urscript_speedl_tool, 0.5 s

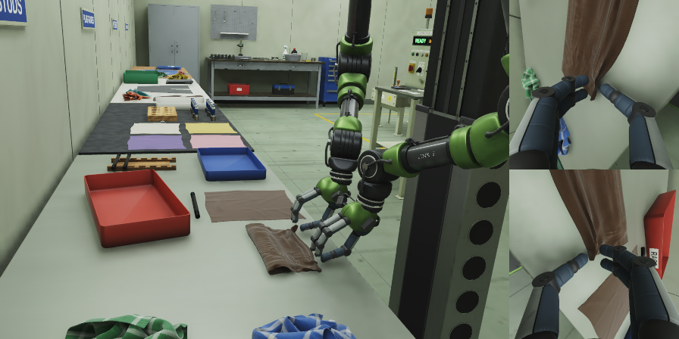R 140 465 1094, -70 70 -14, -71 -71 4, 17, tips 0 -18 146, 12 16 147, -12 16 146. L 172 465 921, -70 70 -16, 63 71 32, 17, tips 0 17 146, 12 -16 146, -12 -16 147. Base. Camera 1316, 1 29 96, 100 -4 0

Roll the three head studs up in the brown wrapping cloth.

speedl(in_tool([-0.006, -0.023, -0.033, 0.00, -0.01, -0.01]), a=5) # right
rq_move(223) # right
set_thumb([0.000, 0.000, 0.000]) # right
set_index([0.000, 0.000, 0.000]) # right
set_middle([0.000, 0.000, 0.000]) # right
speedl(in_tool([-0.008, 0.019, -0.029, 0.00, -0.01, -0.01]), a=5) # left
rq_move(221) # left
set_thumb([0.000, 0.000, 0.000]) # left
set_index([0.000, 0.000, 0.000]) # left
set_middle([0.000, 0.000, 0.000]) # left
set_base([0.000, 0.000, 0.000])
